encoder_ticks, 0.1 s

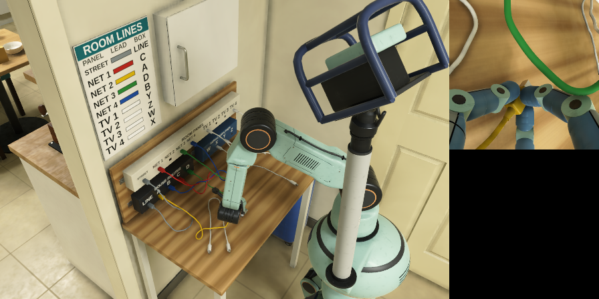R joints -33 48 120 99 -54 56, 406 54 44, 37 -68 -64, -66 -67 34, 7, tips 0 -13 146, 3 2 145, -14 9 146. Torso joints 300. Base. Camera -186 913 1200, 46 -61 -64, -80 -60 -1
1672,2592,3417,3176,1428,2688,7,0,-13,146,3,2,145,-14,9,146,300,0,0,2048

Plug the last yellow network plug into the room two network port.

1651,2572,3427,3193,1424,2675,0,0,-4,142,-3,-1,141,-3,1,140,300,0,0,2048
